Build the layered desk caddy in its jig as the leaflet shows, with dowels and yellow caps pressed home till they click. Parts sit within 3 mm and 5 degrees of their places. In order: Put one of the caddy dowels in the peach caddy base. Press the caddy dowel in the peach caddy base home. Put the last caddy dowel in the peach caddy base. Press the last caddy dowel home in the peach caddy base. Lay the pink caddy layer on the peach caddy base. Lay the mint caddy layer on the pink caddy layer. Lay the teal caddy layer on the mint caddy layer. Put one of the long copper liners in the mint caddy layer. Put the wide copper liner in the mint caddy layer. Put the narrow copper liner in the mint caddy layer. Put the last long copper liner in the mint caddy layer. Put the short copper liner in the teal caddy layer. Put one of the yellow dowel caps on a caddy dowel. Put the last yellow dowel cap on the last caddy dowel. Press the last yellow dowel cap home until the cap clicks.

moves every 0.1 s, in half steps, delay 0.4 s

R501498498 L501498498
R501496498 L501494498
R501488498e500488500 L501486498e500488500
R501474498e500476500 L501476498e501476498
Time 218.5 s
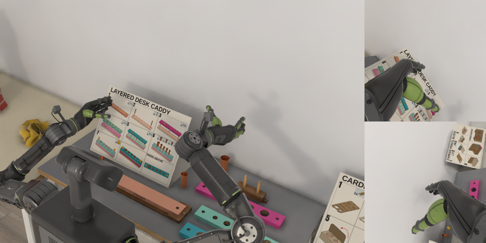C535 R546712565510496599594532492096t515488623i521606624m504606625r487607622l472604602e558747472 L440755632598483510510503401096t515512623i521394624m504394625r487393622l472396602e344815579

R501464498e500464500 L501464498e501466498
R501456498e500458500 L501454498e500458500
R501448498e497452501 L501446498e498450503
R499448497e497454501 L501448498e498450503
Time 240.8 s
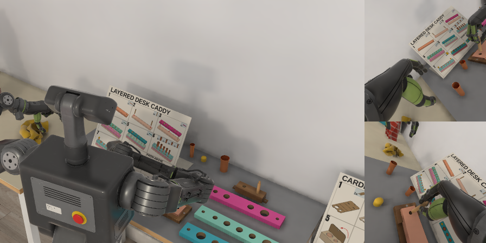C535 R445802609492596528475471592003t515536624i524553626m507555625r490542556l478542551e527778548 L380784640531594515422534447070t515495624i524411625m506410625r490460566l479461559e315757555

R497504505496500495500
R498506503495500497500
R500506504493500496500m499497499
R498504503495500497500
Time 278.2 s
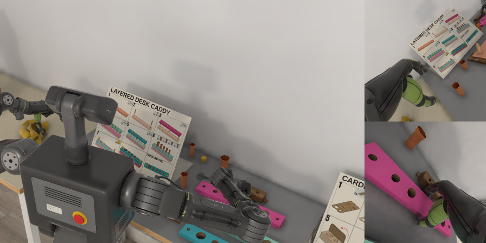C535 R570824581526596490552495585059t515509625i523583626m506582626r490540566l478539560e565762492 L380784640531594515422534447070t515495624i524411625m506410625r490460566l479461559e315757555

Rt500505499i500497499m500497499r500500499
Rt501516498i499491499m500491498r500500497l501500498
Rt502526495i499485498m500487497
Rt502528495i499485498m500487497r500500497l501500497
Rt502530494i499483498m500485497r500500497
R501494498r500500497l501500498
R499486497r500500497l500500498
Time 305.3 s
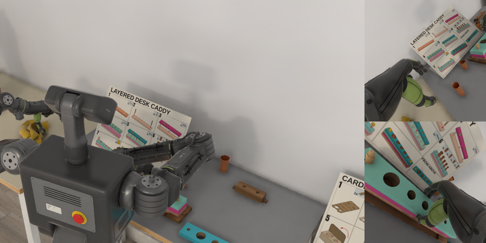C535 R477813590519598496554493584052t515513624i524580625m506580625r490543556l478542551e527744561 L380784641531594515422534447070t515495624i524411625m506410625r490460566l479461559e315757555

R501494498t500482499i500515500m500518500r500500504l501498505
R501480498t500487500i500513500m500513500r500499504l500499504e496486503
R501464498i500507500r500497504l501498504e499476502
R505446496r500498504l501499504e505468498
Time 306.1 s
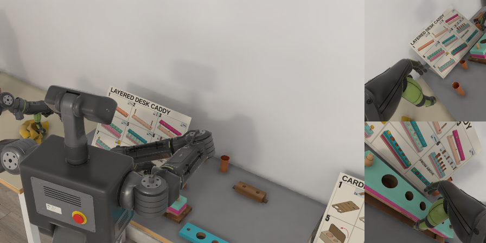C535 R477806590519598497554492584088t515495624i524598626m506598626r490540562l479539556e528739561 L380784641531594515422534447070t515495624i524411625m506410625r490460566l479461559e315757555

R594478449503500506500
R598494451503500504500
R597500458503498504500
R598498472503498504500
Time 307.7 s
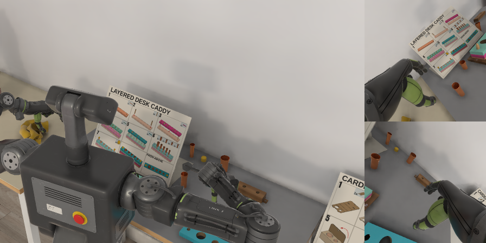C535 R553793549507600504553493584087t515496624i524598626m506598626r490540566l479539559e556742448 L381784640531594515422534447070t515495624i524411625m506410625r490460566l479461559e315757555

R484562459
R483550481
R484536491
R490520497
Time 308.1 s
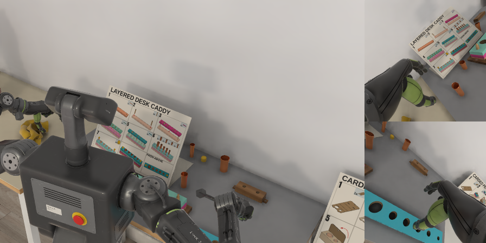C535 R558802525504600507553492584087t515496624i524598626m506598626r490540566l479539559e532746425 L380783640532594515422535447070t515495624i524411625m506410625r490460566l479461559e315757555

hold
hold
hold
hold
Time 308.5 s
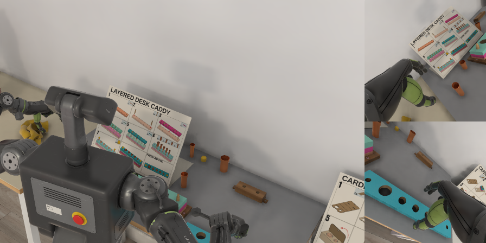C535 R554812521504600506553493585087t515496624i524598626m506598626r490540566l479539559e529749423 L380784640531594515422534447070t515495624i524411625m506410625r490460566l479461559e315757555

hold
R501500503
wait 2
R502500501
hold
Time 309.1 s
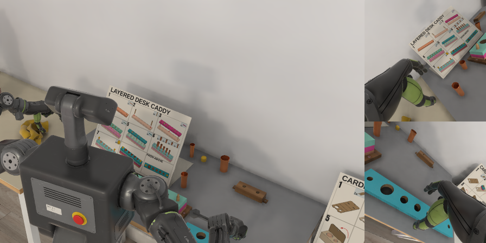C535 R554812521504600506553493585087t515496624i524598626m506598626r490540566l479539559e529749424 L380784640531594515422534447070t515495624i524411625m506410625r490460566l479461559e315757555

Rt500505500i500496500m500496500
R502508501
R501516503t500505500i500496500m500495500e498518503
R503526504t500505500i500496500m500495500
R503532504t500505500i500496500m500495500
R503534504t500505500i500496500m500495500
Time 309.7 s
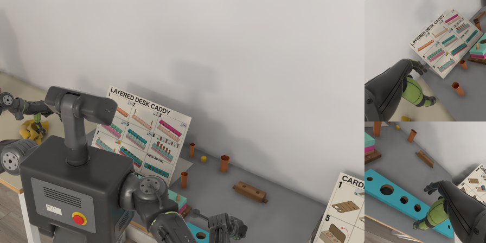C535 R554812521504600506553493585082t515499624i524596626m506596626r490540566l479539559e530749424 L380784640531594515422534447070t515495624i524411625m506410625r490460566l479461559e315757555

R502532501t500504500i500496500m500495500
R500526500t500504500i500496500m500495500
R500520500t500504500i500496500m500495500
Rt500504500i500496500m500495500
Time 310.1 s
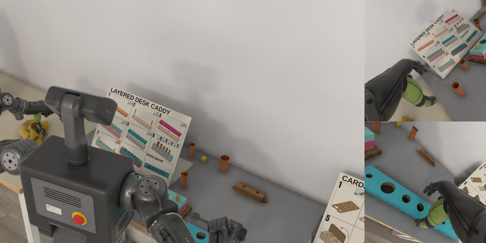C535 R555820522504600506553493585069t515505624i524590626m506589626r490540566l479539559e530754425 L380784640531594515422534447070t515495624i524411625m506410625r490460566l479461559e315757555

Rt500504500i500496500m500495500
Rt500504500i500496500m500495500
Rt500504500i500495500m500499500
Rt500499500i500495500
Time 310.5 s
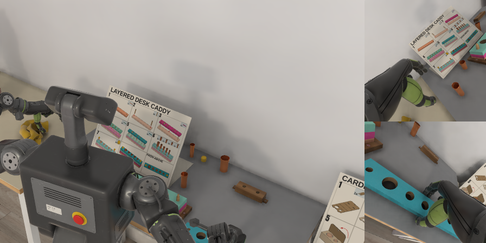C535 R554824522504600506553493585060t515509624i524586626m506584626r490540566l479539559e530756426 L380784640531594515422534447070t515495624i524411625m506410625r490460566l479461559e315757555

Rt500503500i500499500m500497499
Rt501515498i499494499m500491498r500500498l500501499
Rt502527495i499489498m500487497r500500497l501500497
Rt502530494i499486498m500486497r500500497l501500497
R502500501t502530494i499485498m499484496r500500497l501501497
Rr500500497l501501497
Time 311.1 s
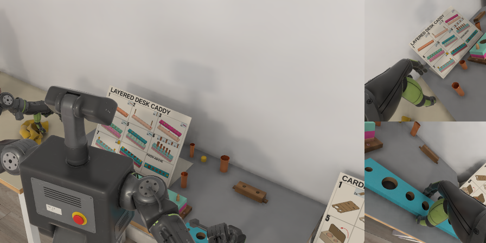C535 R554824522504600506553493585053t515512624i524581626m506580625r490540565l479539559e530756426 L380784640531594515422534447070t515495624i524411625m506410625r490460566l479461559e315757555

Rr500500497
Rr500501497l500500498
R503490499
R503476499t502531493r500501497l500501498
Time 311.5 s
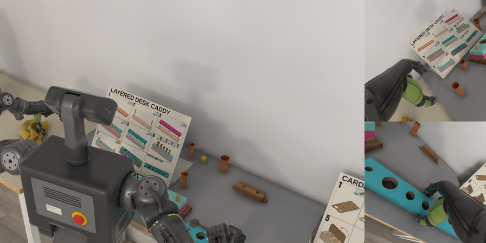C535 R554824522504600506553493585051t515513624i524580625m506580625r490540562l479540555e530756426 L380784640531594515422534447070t515495624i524411625m506410625r490460566l479461559e315757555

R499460502
R500446504e500480496
R509432512r500501499l500501499
R522422522
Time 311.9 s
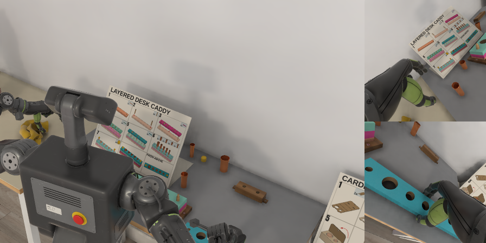C535 R555822522504600506553493585051t515513624i524579625m506579625r490541558l479540553e530754425 L380784640531594515422534447070t515495624i524411625m506410625r490460566l479461559e315757555

R524418543
R517418564r499501499e568490551
R496434589e590496582
R474454609500502500500
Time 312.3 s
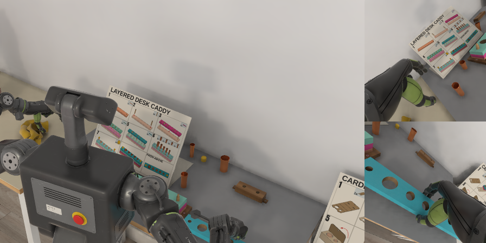C535 R556810523504600506553493584051t515513624i524580625m506579625r490542557l479541551e533748426 L380784640531594515422534447070t515495624i524411625m506410625r490460566l479461559e315757555

R450474619
R428488618
R408496609
R395498595
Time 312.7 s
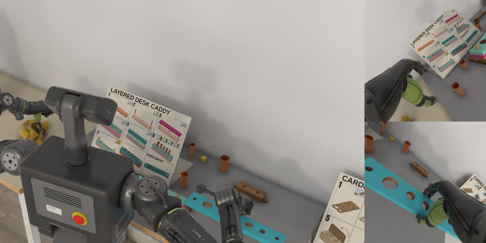C535 R556794543503600506553493584051t515513624i524580625m506579625r490543556l478542551e552745443 L380783640531594515422534447070t515495624i524411625m506410625r490460566l479461559e315757555

R387498577e518446691
R384496561
R387494543
R391496527
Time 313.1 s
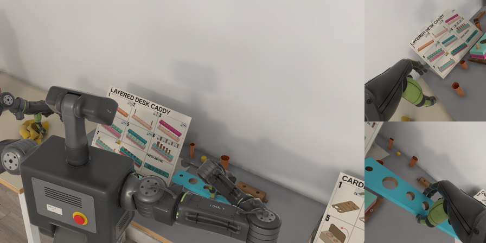C535 R540793564504600506554493584051t515513624i524580625m506579625r490543556l478542551e568734482 L381784640531594515422534447070t515495624i524411625m506410625r490460566l479461559e315757555

R399498513e452488627
R409498507e445492611
R418498523e440496599
R426498546e433500591
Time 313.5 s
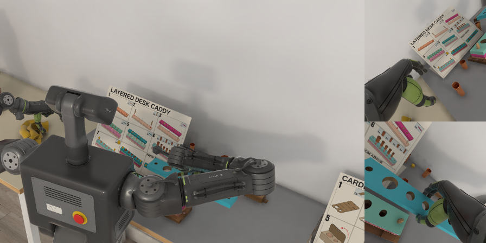C535 R515792577504600506554493584051t515513624i524580625m506579625r490543556l478542551e564727519 L380784641531594515422534447070t515495624i524411625m506410625r490460566l479461559e315757555

R437500556e435502576
R445504554e441506561
R456510542e451510546
R465510533502502501500
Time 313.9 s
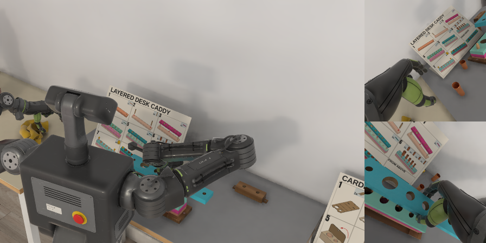C535 R494792584504600506554493584051t515513624i524580625m506579625r490543556l478542551e550726541 L380784640531594515422534447070t515495624i524411625m506410625r490460566l479461559e315757555

R479512521
R492516507
R498510499
hold
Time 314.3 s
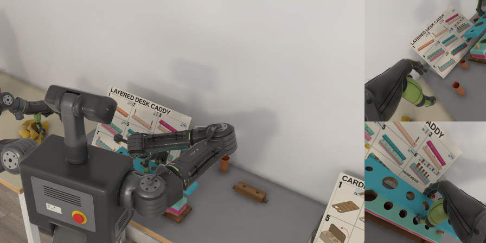C535 R484794593504600506554493584051t515513624i524580625m506579625r490543556l478542551e540728552 L380784641531594515422534447070t515495624i524411625m506410625r490460566l479461559e315756555

hold
hold
hold
hold
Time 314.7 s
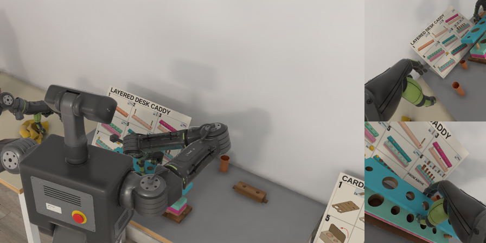C535 R482797595504600506555493583051t515513624i524580625m506579625r490543556l478542551e538730554 L380784640531594515422534447070t515495624i524411625m506410625r490460566l479461559e315756555

R503496495
hold
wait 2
R495496493
R491498488
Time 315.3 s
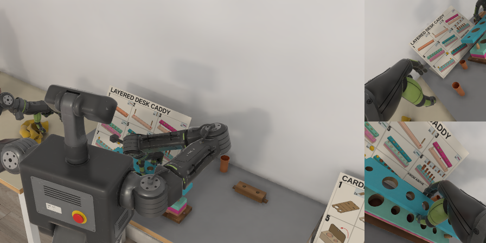C535 R482797595504600506555493583051t515513624i524580625m506579625r490543556l478542551e538730554 L380784641531594515422534447070t515495624i524411625m506410625r490460566l479461559e315756555

R485498482498498499500
R481500480
R483502481t501530493
R488506484497498501500
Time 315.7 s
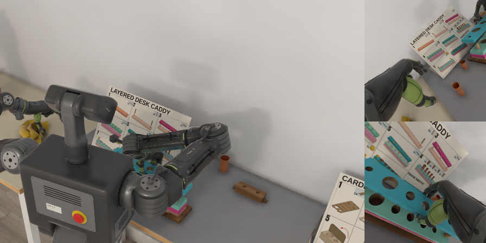C535 R481797594504600506555493584051t515513624i524580625m506579625r490543556l478542551e538730554 L380784641531594515422534447070t515495624i524411625m506410625r490460566l479461559e315756555

R494510490
R498512495500500500500
R500512496
R502512497
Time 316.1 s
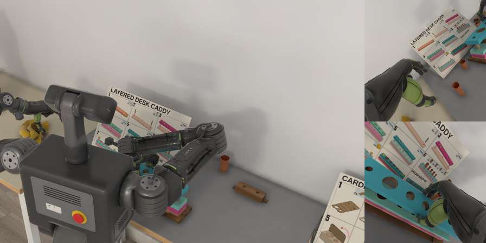C535 R477798590504600504553494584051t515513624i524579625m506580625r490543556l478542551e535731556 L380784640531594515422534447070t515495624i524411625m506410625r490460566l479461559e315756555

R501512498e496504503
R501512498e496504503
R502510497e496504503
R502508497
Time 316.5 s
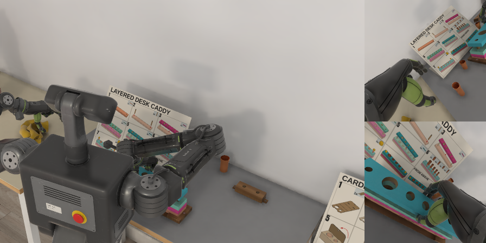C535 R477802590504600505553494584051t515513624i524579625m506580625r490543556l478542551e535733557 L380784641531594515422534447070t515495624i524411625m506410625r490460566l479461559e315756555

R501506498
hold
hold
hold
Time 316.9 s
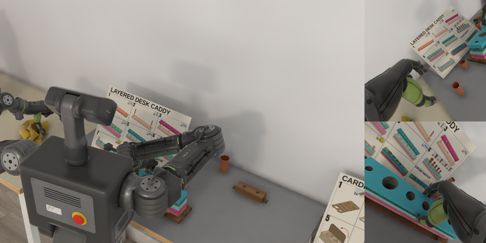C535 R477804590504600505554494584051t515513624i524580625m506580625r490543556l478542551e534734557 L380783640531594515422534447070t515495624i524411625m506410625r490460566l479461559e315757555

R499498497
R501504498
R501508498
R501508498
R501508498
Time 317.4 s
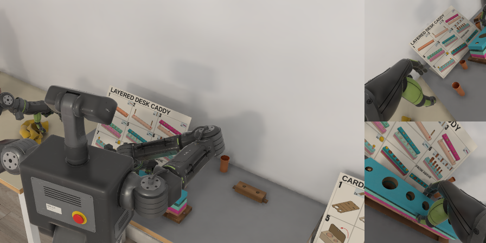C535 R477805590504600505554494584051t515513624i524580625m506580625r490543556l478542551e534735557 L380784640531594515422534447070t515495624i524411625m506410625r490460566l479461559e315757555

R502508497
R500506496
hold
hold
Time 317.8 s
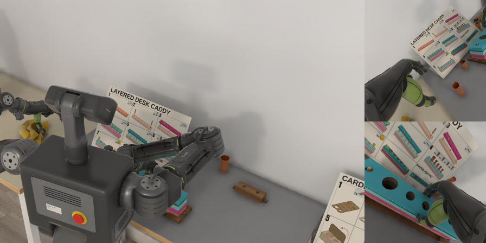C535 R477807590504600505554494584051t515513624i524580625m506579625r490543556l478542551e534736557 L380784640531594515422534447070t515495624i524411625m506410625r490460566l479461559e315757555

R501500498502500501500t501523496i499489499m500489498
R501498498t500508500i500496500m500496500
Rt500499500i500501500m500501500
Rt500497500i500503500m500503500
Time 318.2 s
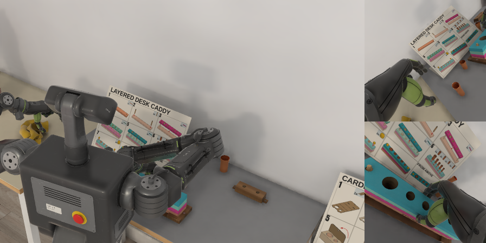C535 R477808590504600505554494584051t515513624i524580625m506580625r490543556l478542551e533737558 L380784640531594515422534447070t515495624i524411625m506410625r490460566l479461559e315757555

Rt500496500i500505500m500505500
R502496497t500487500i500514500m500513500r500500503l500499504
R502484497t500489500i500510500m500510500r500499504l500499503
R502468497t500494500i500505500r500498507l501498506
R505450498r500499504l500499503
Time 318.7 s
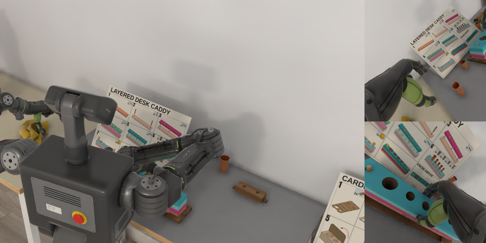C535 R477808590504600505554494584057t514510624i524582625m506582626r490543556l478542551e534737557 L380784641531594515422534447070t515495624i524411625m506410625r490460566l479461559e315757555

R511438501t501501500r500501503l500500503e510458490
R533436507505506503500r500500502l500500502e530458475
R556440515510512506500r500500502l501499502e551466457
R580456521516516509500l501500501e562478443
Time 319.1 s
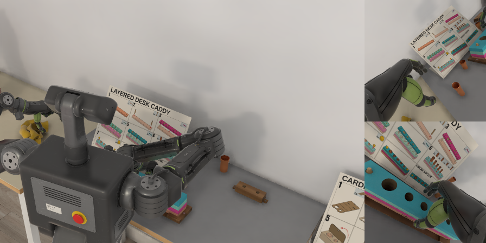C535 R477802590503600506554493584078t514500625i524593626m506593626r490541562l478539557e535734557 L380784641531594515422534447070t515495624i524411625m506410625r490460566l479461559e315757555

R591476525517518511500r500499501l501500501
R595490527517518510500r500499501
R593504526516518509500
R587520525517518510500r500500501
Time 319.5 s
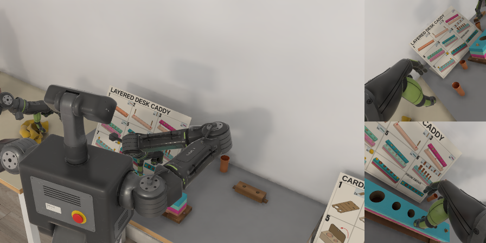C535 R488790594500599512560490579077t515501625i524592626m506593626r490541565l479539559e545726548 L380784640532594515422534447070t515495624i524411625m506410625r490460566l479461559e315757555

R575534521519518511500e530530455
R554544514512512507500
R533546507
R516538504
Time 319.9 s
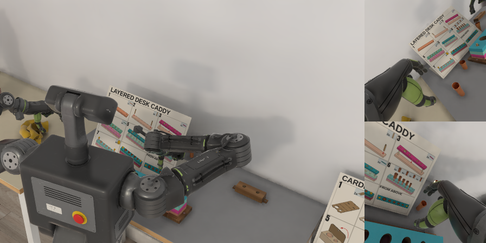C535 R506790600496597523570486570077t515501625i524592626m506593626r490540565l479539559e557730533 L380784640531594515422534447070t515495624i524411625m506410625r490460566l479461559e315757555

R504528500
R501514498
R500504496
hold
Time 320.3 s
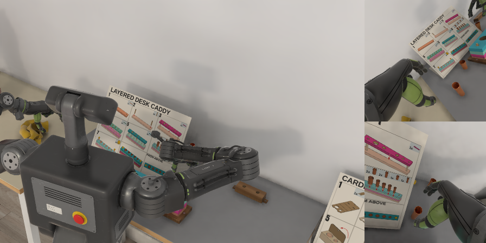C535 R516800604494595530575485564077t515501625i524592626m506593626r490540566l479539559e559736529 L380784640531594515422534447070t515495624i524411625m506410625r490460566l479461559e315757555

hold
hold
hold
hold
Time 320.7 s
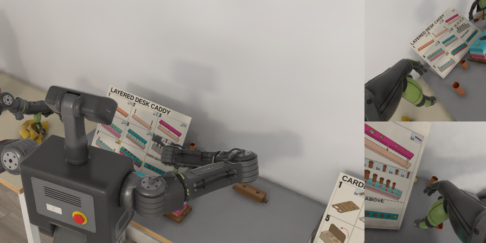C535 R516802604494595530575485564077t515501625i524592626m506593626r490540566l479539559e559737530 L380784641531594515422534447070t515495624i524411625m506410625r490460566l479461559e315757555

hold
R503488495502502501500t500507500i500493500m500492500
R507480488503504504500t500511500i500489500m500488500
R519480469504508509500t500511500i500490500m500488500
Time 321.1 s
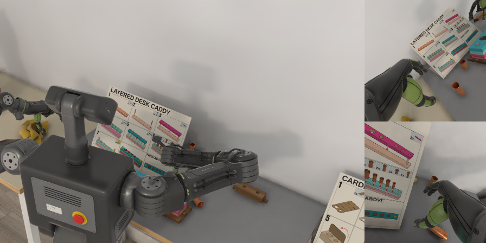C535 R516802604494595530575485564077t515501625i524592626m506593626r490540566l479539559e559737530 L380784640531594515422534447070t515495624i524411625m506410625r490460566l479461559e315757555

R532486451506510515500t500510500i500489500m500490500e529496440
R539492435506510515500t500508500i500496500e535496416
R544496424506510515500t500502500i500495500e530506400
R548504417507512516500t500503500e528508383
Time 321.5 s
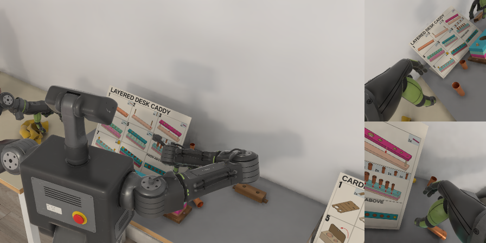C535 R518799601492594532578486561057t515510625i524582626m506582626r490540566l479539559e561737525 L380784641531594515422534447070t515495624i524411625m506410625r490460566l479461559e315757555

R547514419508512518500t500502499i500496499m500497499
R542530428508512518500t499502500i500499500m501499500
R536544440506510515500i500501500
R522550460502506508500m500501500
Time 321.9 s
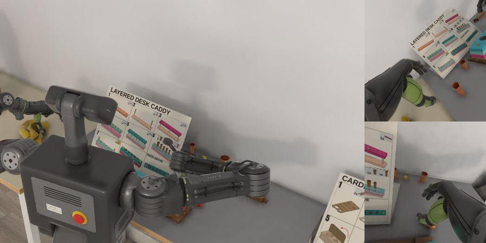C535 R525799588485592537583492555045t516516625i524576626m506576626r490540566l479539559e568737504 L380784640531594515422534447070t515495624i524411625m506410625r490460566l479461559e315757555

R513548477
R506540490
R502526497
R501512498
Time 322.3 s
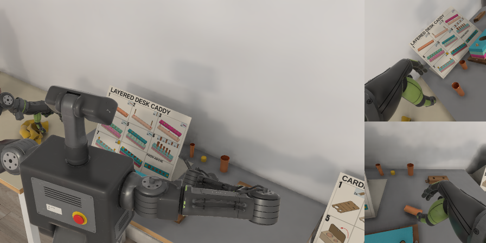C535 R534807573477587543588499548042t515518625i524575626m507575625r490540566l479539559e569741485 L380784640531594515422534447070t515495624i524411625m506410625r490460566l479461559e315757555

hold
hold
hold
R497506505501500503500t500497500i500503500m500503500
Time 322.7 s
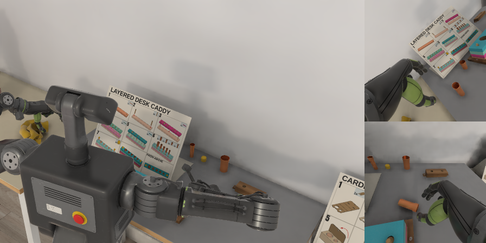C535 R535814572477587543588499548042t515518625i524576626m506575625r490540566l479539559e569743485 L380784640531594515422534447070t515495624i524411625m506410625r490460566l479461559e315757555

R493514512
R490522517
R491526520
R488526521502500501500e498510545
R489524519
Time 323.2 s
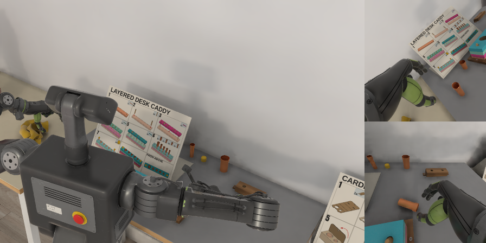C535 R534815573476587543588500548045t515517625i524577626m506577625r490540566l479539559e569743488 L380784640531594515422534447070t515495624i524411625m506410625r490460566l479461559e315757555

R492520514
R493514508
R496506503
hold
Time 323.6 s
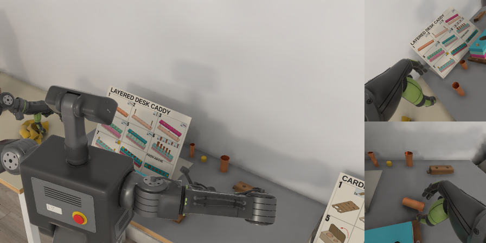C535 R532822578476587544588500548048t515516625i524578626m506578625r490540566l479539559e568746496 L380784640531594515422534447070t515495624i524411625m506410625r490460566l479461559e315757555

hold
Rt500506500i500495500m500495500
R502500497498500499500
Rt500506500i500495500
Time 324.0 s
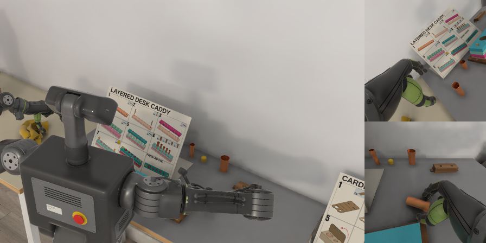C535 R531824580476587544588500548047t515516625i524578626m506578625r490540566l479539559e568747499 L380784640531594515422534447070t515495624i524411625m506410625r490460566l479461559e315757555

Rt500505500i500494500m500495500
Rt500505500i500494500
Rt500505500i500494500m500495501
Rt500505500i500494500m500496501
Rt500505500i500494500m500495500
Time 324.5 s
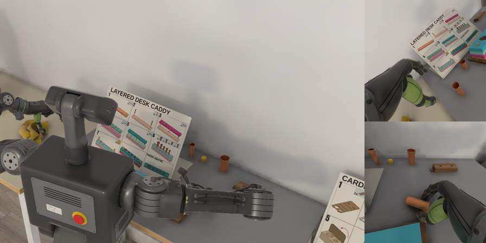C535 R531824579477587543588500548035t515523625i524572626m506573625r490540566l479539559e568747499 L380784640531594515422534447070t515495624i524411625m506410625r490460566l479461559e315757555

Rt500505500i500494500m500494500
Rt500500499i500499499m500494499
Rt500504499i500497499m500499499
Rt501509498i499496499m499498499r500500499l500500499
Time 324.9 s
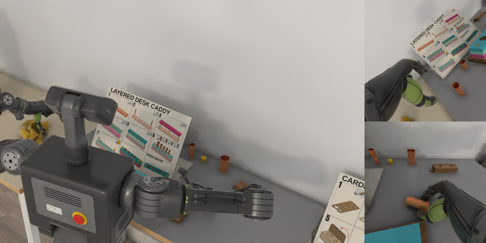C535 R531824579477587543588500548025t515528625i524565626m507569626r490540566l479539559e568747499 L380784640531594515422534447070t515495624i524411625m506410625r490460566l479461559e315757555

Rt501514497i499494499m499497499r500500497l500500497
Rt501514496i499493498m499495498
R501498498r500500497l501500497
R501488498i499492498r500500497l501501498
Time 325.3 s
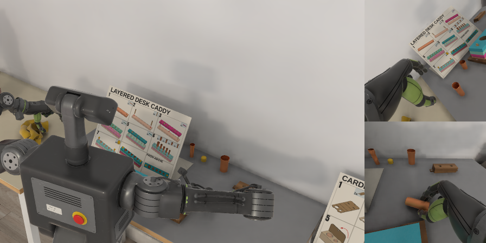C535 R531824579477587543588500548022t515528625i524563625m507566625r490540566l479539559e568747499 L380784640531594515422534447070t515495624i524411625m506410625r490460566l479461559e315757555

R501474498t501508498i499494498m500496499l501501498
R501456498r500500497l500500498
R499442497t501509498l500500498
R497428498r500501497l500500498
